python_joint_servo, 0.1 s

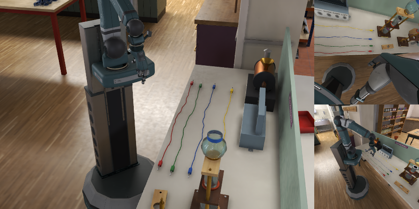R joints 0 -17 136 59 0, 299 16 1175, -57 0 -82, 82 0 -57, 72, tips 15 -12 123, 16 105 124, 6 44 74. Torso joints 732. Base. Camera 1677 -628 1970, -74 40 -54, 49 87 -2
arm.servo_j([-0.002, -0.301, 2.379, 1.028, 0.003])
arm.gripper.move(0.072)
arm.move_thumb(0.015, -0.012, 0.123)
arm.move_index(0.016, 0.105, 0.124)
arm.move_middle(0.006, 0.044, 0.074)
torso.move(0.732)
base.move(0.000, 0.000, 0.000)

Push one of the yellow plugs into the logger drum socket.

arm.servo_j([0.000, -0.304, 2.382, 1.027, 0.001])
arm.move_index(0.016, 0.106, 0.124)
base.move(0.011, 0.000, 0.012)
